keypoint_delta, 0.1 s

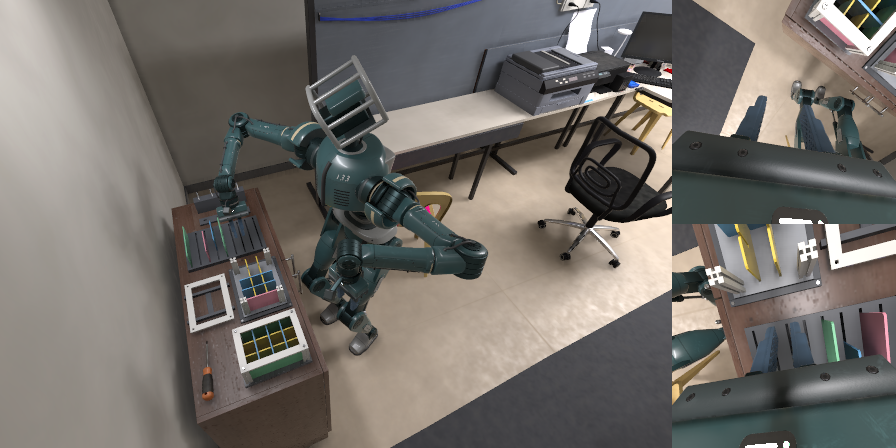R -390 1048 955, 14 93 -34, -93 0 -37, 18. L 28 897 558, 0 100 0, -67 0 75, 44. Base. Camera 1975, 0 72 69, 100 1 0

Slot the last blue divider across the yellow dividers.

R456496510487509527487509527 L500500500500500500500500500 B500500500
